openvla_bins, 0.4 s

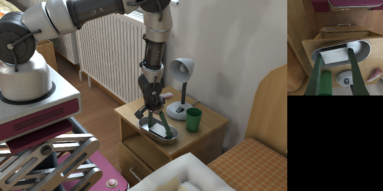R 70 148 1202, 18 71 68, -74 -35 57, 87. Camera 1232, 0 -85 -53

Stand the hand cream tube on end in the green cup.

128 128 128 128 128 128 255
